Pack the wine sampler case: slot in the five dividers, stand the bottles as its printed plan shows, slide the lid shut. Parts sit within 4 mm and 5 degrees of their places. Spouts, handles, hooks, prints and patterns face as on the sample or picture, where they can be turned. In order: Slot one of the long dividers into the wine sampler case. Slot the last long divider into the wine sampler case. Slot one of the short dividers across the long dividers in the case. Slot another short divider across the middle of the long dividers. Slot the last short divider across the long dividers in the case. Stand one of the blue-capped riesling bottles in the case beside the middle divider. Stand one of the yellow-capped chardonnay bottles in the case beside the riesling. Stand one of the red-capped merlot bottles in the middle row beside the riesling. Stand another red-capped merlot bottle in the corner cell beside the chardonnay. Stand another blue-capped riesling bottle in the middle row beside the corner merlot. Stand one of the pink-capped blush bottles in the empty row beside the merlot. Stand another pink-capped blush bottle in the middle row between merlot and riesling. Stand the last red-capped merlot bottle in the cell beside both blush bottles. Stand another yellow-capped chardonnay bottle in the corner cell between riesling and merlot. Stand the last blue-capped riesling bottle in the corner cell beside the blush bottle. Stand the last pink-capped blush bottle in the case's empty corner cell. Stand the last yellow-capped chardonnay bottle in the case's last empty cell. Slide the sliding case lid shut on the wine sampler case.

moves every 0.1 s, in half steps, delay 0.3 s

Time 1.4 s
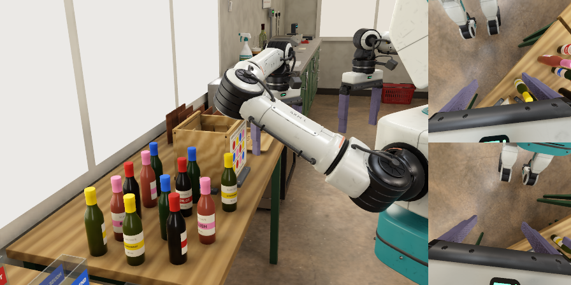C520 R608598545500600500415500448128e683542545 L540603514500600500415500448128e510546446

hold
R500496500 L500496500
R500488500e500488500 L500488500e500488500
R500476500e500474500 L500476500e500474500
R500464500e500464500 L500464500e500464500
R500456500e500460500 L500456500e502460501
R500450500e498458499 L500450500e502456501
R500454500e500458500 L500454500e500458500
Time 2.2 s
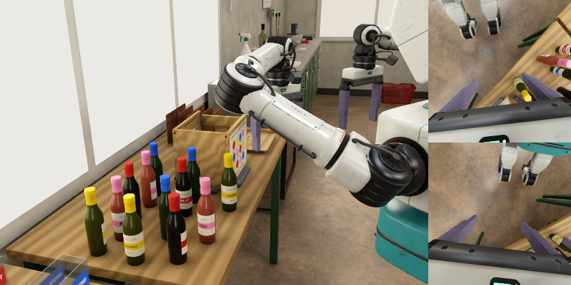C520 R608593545500600500414500448128e683537545 L540597514500600500415500448128e510541446

R500458500e500458500 L500458500e500458500
R500460500e500458500 L500460500e500458500
R500460500e500458500 L500460500e500458500
R500460500e500458500 L500460500e500460500
R500460500e500460500 L500460500e500460500
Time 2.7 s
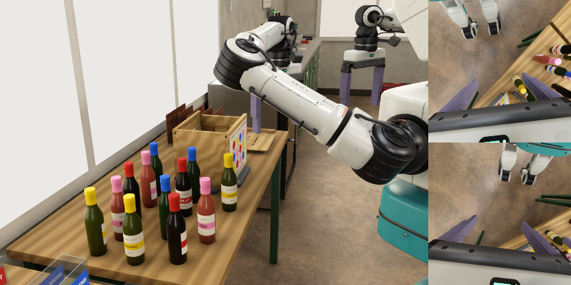C520 R608580545500600500414500448128e683525544 L540584514500600500415500448128e511529446

R500460500e500460500 L500460500e500460500
R500462500e500460500 L500460500e500460500
R500460500e500460500 L500460500e500460500
R500460500e500460500 L500462500e500460500
R500460500e500460500 L500462500e500460500
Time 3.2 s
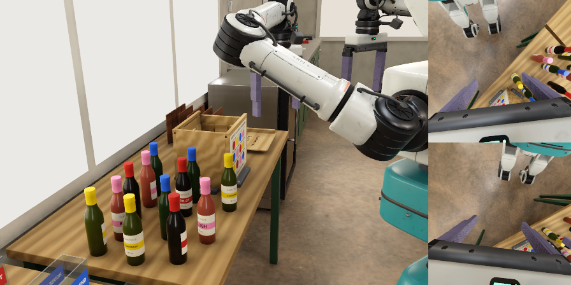C520 R608568545500600500414500448128e683514544 L540573514500600500415500448128e511518446

R500462500e500460500 L500460500e500460500
R500466500e502462501 L500464500e498462499
R500476500e501466503 L500474500e497466501
R500488500 L500488500
hold
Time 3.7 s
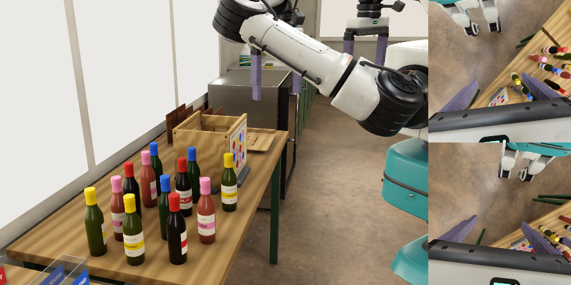C520 R608558545500600500415500448128e683503544 L540562514500600500414500448128e511506446

hold
L500498500
hold
hold
B504500496
B515500486
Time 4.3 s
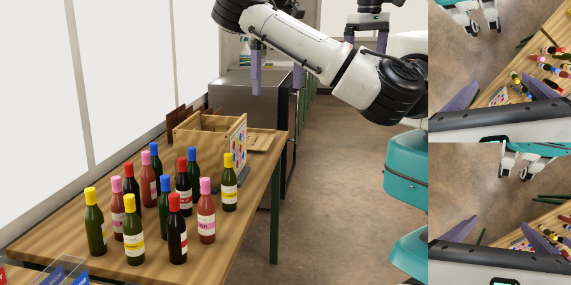C520 R608556545500600500415500448128e683500545 L540561514500600500415500448128e510504446

B529499472
B542498460
R500502507 L500502507 B551498451
B556498446
R503500499 L502500501 B558497444
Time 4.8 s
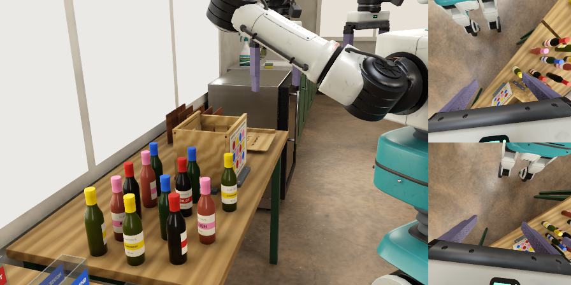C520 R611556556500600500411500455128e686500550 L541561531500600500411500455128e506504466

B556497446
B550498451
B541498460
B529499472
R499498497 B515499485
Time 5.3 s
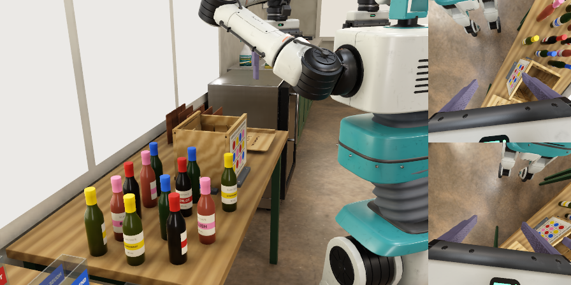C520 R624556586500600500403500474128e695500564 L549561576500600500403500474128e501504519

R498498496 L499498495 B506500496
B509500501
B521500501
B534500500
R499504509 L499504509 B544500499
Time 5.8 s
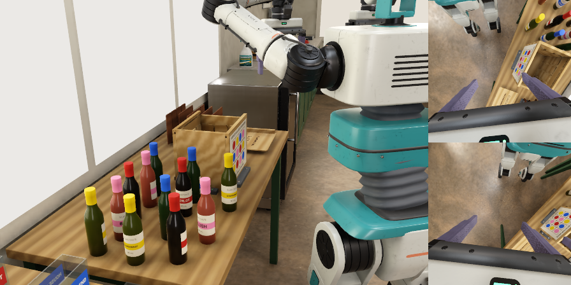C520 R627556593500600500402500480128e697500570 L553560588500600500402500480128e502504535

B552500500
B558500500
B562500500
B564500500
B564500500
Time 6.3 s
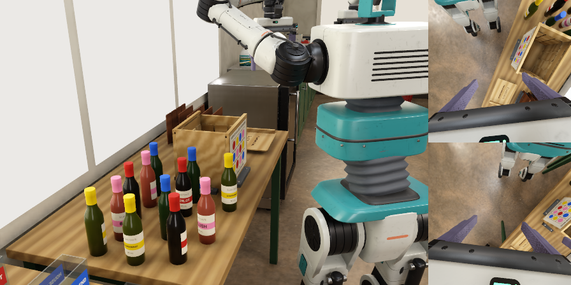C520 R622556618500600500402500480128e692500594 L548560613500600500402500480128e497504559

B561500500
B556500500
B550500500
B543500500
B533500500
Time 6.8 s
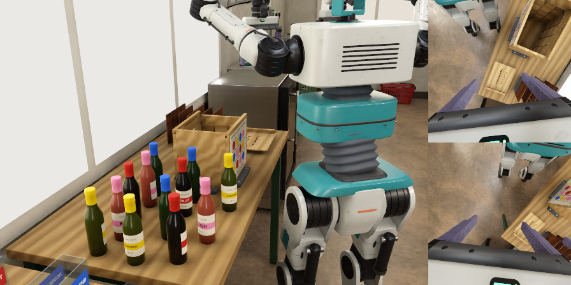C520 R615556653500600500402500480128e685500628 L541561647500600500402500480128e490504593

B522500500
B511500500
B503500502
B500500508
B500500515
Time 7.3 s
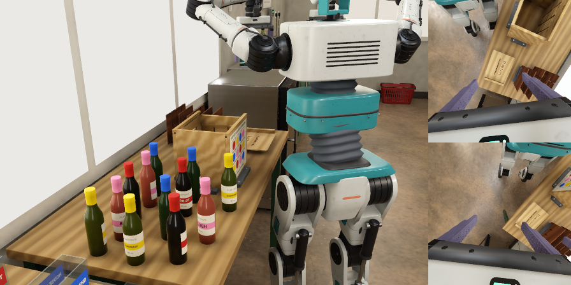C520 R612556669500600500402500480128e682500644 L537561663500600500402500480128e486504609

B502500523
L497500501 B503500531
R497500501 B503500538
L498500499 B504500544
B504500551
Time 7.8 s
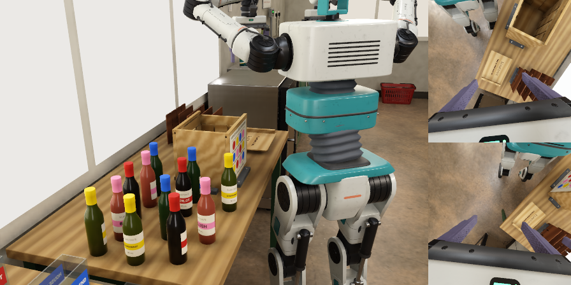C520 R604556670500600500404500473128e676500650 L530561659500600500404500473128e483504602

B504501557
L498500499 B505501562
B506500566
B505500571
R500500500 B505500574
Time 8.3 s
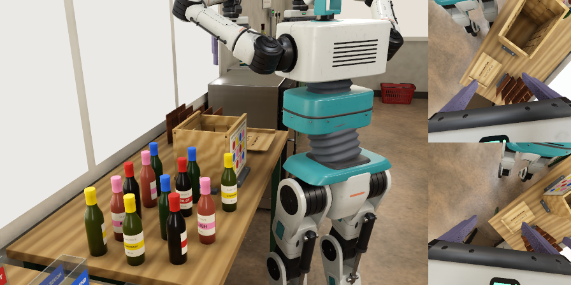C520 R580556671500600500411500454128e654500667 L510561645500600500411500454128e476504579

B506500577
B506501579
B506501580
B506500581
L501500498 B506500581
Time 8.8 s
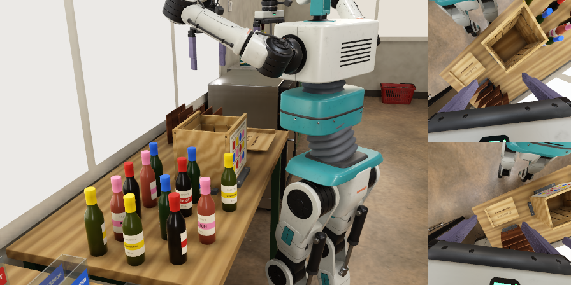C520 R547556665500600500428500430128e619500682 L488561620500600500429500430128e474504547

B506501579
B506501578
B506500576
R500500500 B506500572
B505500568
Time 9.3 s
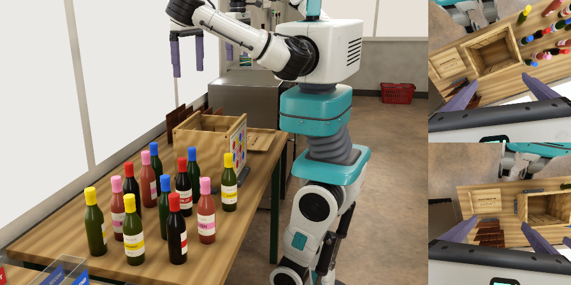C520 R516556648500600500454500411128e579500686 L473561587500600500454500411128e483504513

B505500564
B505500560
B504501554
B503501548
R502500501 B503500541
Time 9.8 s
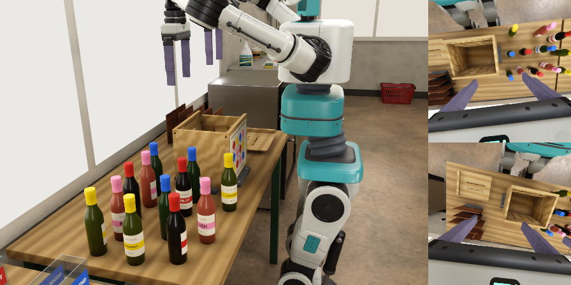C520 R495556627500600500478500402128e546500681 L470561557500600500478500402128e498504488

L501500503 B503500534
B502500527
B501500520
B501500512
R501500503
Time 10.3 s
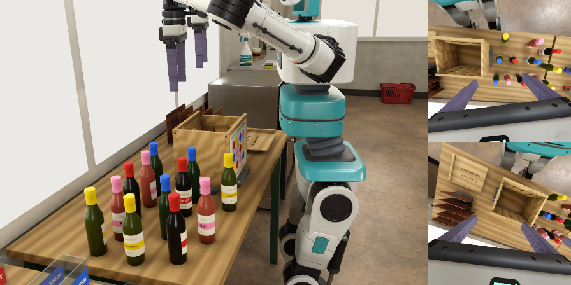C520 R485556613500600500493500400128e528500673 L471561539500600500493500400128e509504476

R501500503 L499500502
hold
hold
hold
hold
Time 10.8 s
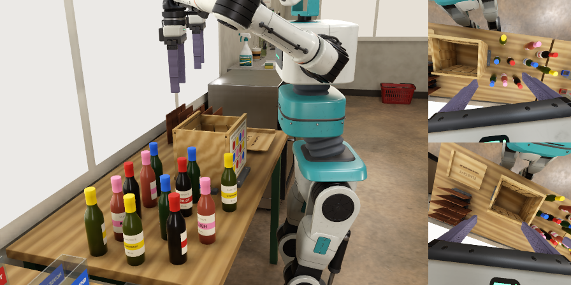C520 R484556611500600500495500400128e526500672 L471561537500600500495500400128e511504474

hold
R499506513500502500496 L500510493500502500494
R498514527500508500489 L499522483500502500480
R494524541500518500500 L496540467500506500500
R493528552500528500482 L494554455500512500461
R493526552500534500500 L495566446500516500500
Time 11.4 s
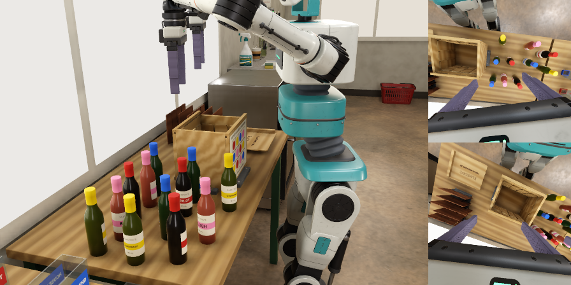C520 R484557613500600500492500400128e527502675 L471563535500600500494500400128e511506472

R494526550500534500493 L493572440500518500460
R495526548500534500500e521512527 L492574439500518500480e519538456
R495526548500536500494e522510525 L493572440500516500484e522534459
R495524548500536500500 L495566446500514500500e520536463
R495524548500534500493 L496558451500514500495e517530471
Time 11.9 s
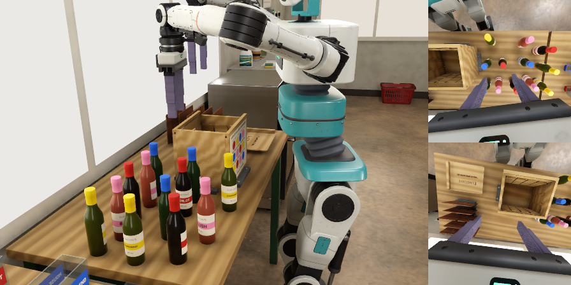C520 R482565628500600499462499407103e532507683 L469581520500600500479500402070e515516460

R494526550502534501500 L495544465
R496526551503536499494 L497528477500504500500
R494526550501536498500 L499512490
R494526550500534500493 L499502497
R494526550500534500500
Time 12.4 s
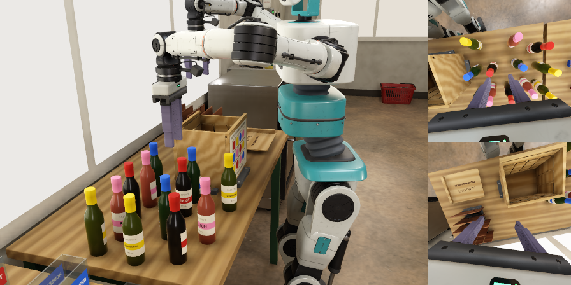C520 R481572641500600500433500426084e538511690 L468595509500600500470501405050e519524453

R495526548500534500493
R495526548502534501500
R495524548502536501494
R494526550500536500500e516512512 L500500500
R494526550500534500493e515508509
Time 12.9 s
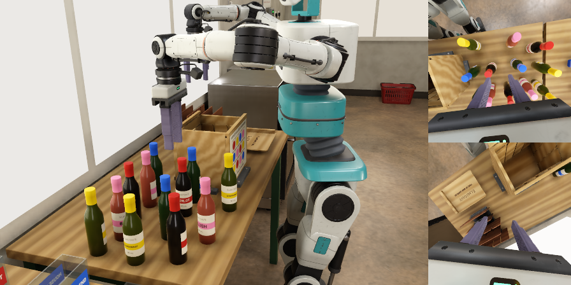C520 R479580655500600500412500452070e543517695 L468596508500600500469500405050e519524453

R494524550500534500500
R493524547500534500494
R495526548502536501500
R495526548502536501493
R495526548500534500500
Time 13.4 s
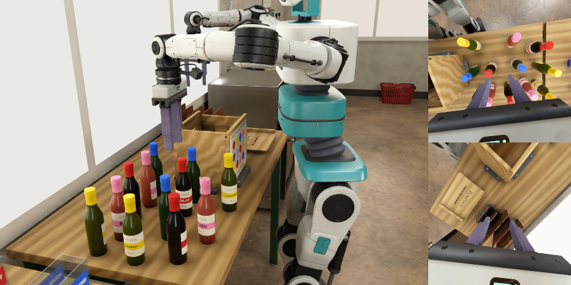C520 R477587669500600499401500485051e546520698 L468596508500600500469500405050e519524453

R494528550500534500492
R494532550502534501500
R495542548502532501496
R494558550500522500500
R495574548500512500500
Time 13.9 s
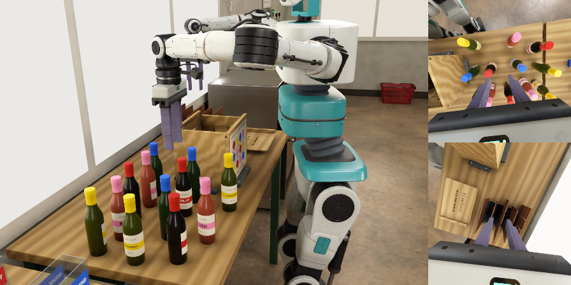C520 R476595683500600500402500519036e549525700 L468596508500600500470500405050e519524453

R495572532
R498558515
R500536504
R499520502
R500508500
